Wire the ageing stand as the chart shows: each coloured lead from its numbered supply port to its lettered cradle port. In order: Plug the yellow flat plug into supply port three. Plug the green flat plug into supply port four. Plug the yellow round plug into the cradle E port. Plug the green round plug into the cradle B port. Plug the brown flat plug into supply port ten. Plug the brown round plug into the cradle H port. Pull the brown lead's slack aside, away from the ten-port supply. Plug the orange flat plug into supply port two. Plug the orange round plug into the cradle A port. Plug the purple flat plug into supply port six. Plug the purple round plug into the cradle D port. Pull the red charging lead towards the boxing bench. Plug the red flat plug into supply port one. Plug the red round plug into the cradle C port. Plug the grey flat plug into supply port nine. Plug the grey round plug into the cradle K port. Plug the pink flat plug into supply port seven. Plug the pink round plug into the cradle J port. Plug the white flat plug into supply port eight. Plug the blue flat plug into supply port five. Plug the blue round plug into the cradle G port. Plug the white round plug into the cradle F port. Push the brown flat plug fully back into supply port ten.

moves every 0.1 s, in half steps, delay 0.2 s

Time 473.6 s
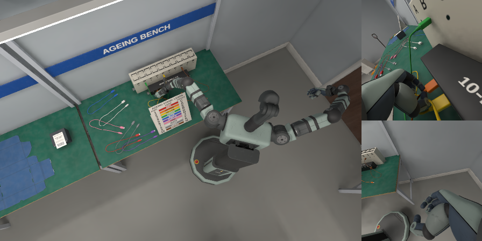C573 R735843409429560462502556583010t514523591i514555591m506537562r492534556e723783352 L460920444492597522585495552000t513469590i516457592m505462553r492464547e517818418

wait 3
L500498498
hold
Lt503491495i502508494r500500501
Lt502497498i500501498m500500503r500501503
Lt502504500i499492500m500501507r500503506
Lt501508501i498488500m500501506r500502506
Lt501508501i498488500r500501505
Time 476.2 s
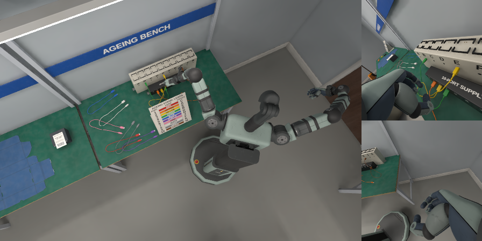C573 R735843409429559462502556583010t514523591i514555591m506537562r492534556e723783352 L490875451502597524600497505010t515477591i514444591m505464562r492466555e528769406

L597508512500564502500
L596520508500564500500
L596530504501564498500
L595542500502564500500
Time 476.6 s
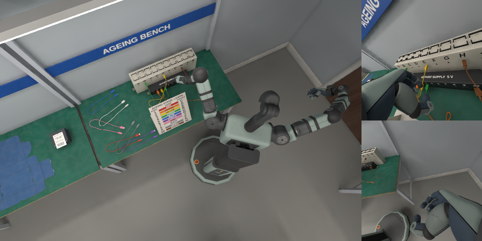C573 R735843409429559462502556583010t514523591i514555591m506537562r492534556e723783352 L513875454511597520590498457010t515477591i514444591m505464562r492466555e533765405

L594554496502564500500
L592562490501562498500
L586572482501558498500
L578582473501552498500
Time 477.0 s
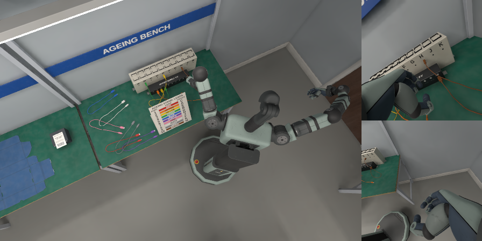C573 R735843409429559462502556583010t514523591i514555591m506537562r492534556e723783352 L532883455519597514564499423010t515477591i514444591m505464562r492466555e532770409

L565590464501544498500
L549592455501534498500
L531588447501522498500
L514576445501514498500
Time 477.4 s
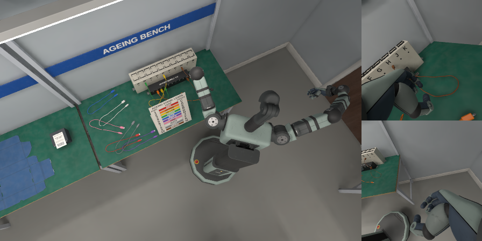C573 R735843409429559462502556583010t514523591i514555591m506537562r492534556e723783352 L552903448523597506526499403010t515477591i514444591m505464562r492466555e529792420

L499556453501510498500
L494534466
L494516485500502500500
hold
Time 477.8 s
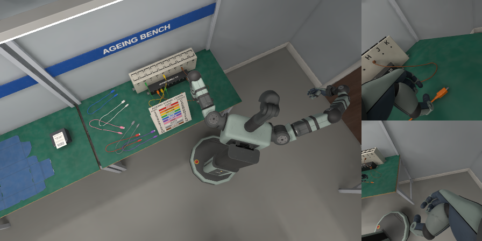C573 R735843409429559462502556583010t514523591i514555591m506537562r492534556e723783352 L554917438524597504516500401010t515477591i514444591m505464562r492466555e527806423

hold
hold
hold
hold
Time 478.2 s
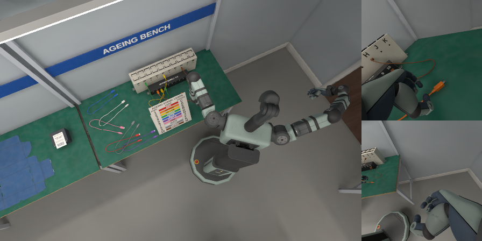C573 R735843409429559462502556583010t514523591i514555591m506537562r492534556e723783352 L554920437524597504516500401010t515477591i514444591m505464562r492466555e527809423

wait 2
L503510505i500501500
L507524511t499500499
L507534513500502500500t500496498i501505498m500500499r500500499
L505538513t499500500i500501500m500500501r500499500
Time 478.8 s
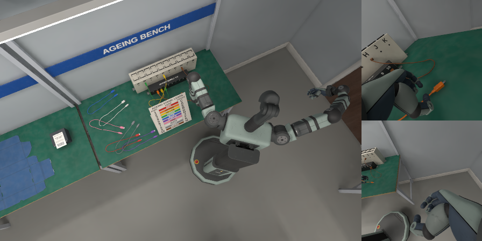C573 R735843409429559462502555583010t514523591i514555591m506537562r492534556e723783352 L554920437524597504516500401010t515476591i514444591m505464562r492466555e527810423

L502534508t500497499i500503499m500500499r500500499
L500526502t500501501i500498501m500500501r500500501
L500512498i500499501
hold
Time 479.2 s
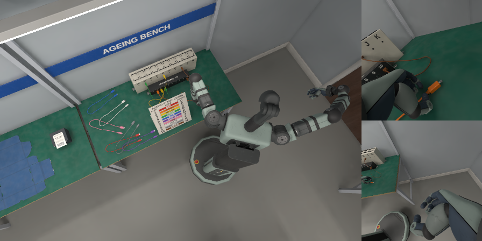C573 R735843409429559462502556583010t514523591i514555591m506537562r492534556e723783352 L556928440524597503515500401007t514475590i515447591m505464562r492466555e530816425

hold
Lt500499500i500502500
Lt500495500i500505500
hold
Li501505500
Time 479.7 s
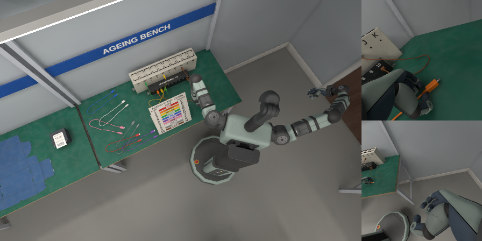C573 R735843409429559462502556583010t514523591i514555591m506537562r492534556e723783352 L556930440524597504515500401006t515474591i515448592m505464563r492466556e531818425

Li501505500
Lt500499500i501505500
Lt500498500i500505500
Lt500496500i500501500
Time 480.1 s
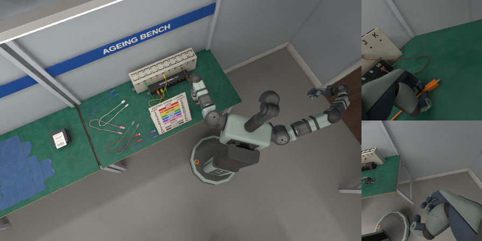C573 R735843409429559462502556583010t514523591i514555591m506537562r492534556e723783352 L556930440524597504515500401000t515470591i516453592m505464563r492466556e531818425

Lt500497498i500504497m500500499r500500499
Lt501493496i502508495m500500497r500500497
Lt501490494i502511493
Li502510494m500500497
